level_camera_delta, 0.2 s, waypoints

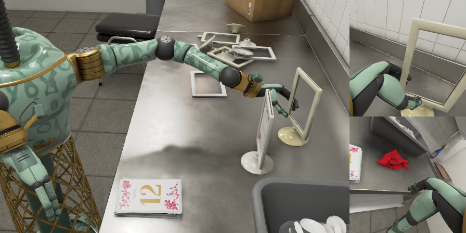R -253 527 431, 0 100 0, 65 0 -76, 81, tips 13 -10 103, 18 89 104, 3 90 105. L 336 585 800, 60 55 -58, -70 0 -71, 40, tips 12 -13 104, 18 -66 105, 3 -66 105. Camera 663, 0 61 79, 100 0 0

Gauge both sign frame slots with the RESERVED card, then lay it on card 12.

R500500500 L489500498500500500501t500500500m501500500
